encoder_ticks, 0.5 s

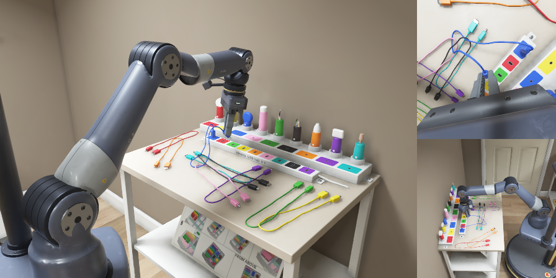R joints -33 53 38 5 95 41, 540 336 85, -14 2 -99, 14 99 0, 11. Torso joints 343. Base. Camera 151 -653 481, 29 88 -37, 95 -31 0
1673,2651,2478,2108,3134,2516,11,343,0,0,2048

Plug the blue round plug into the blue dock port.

1698,2758,2289,2258,3273,2748,0,343,0,0,2048
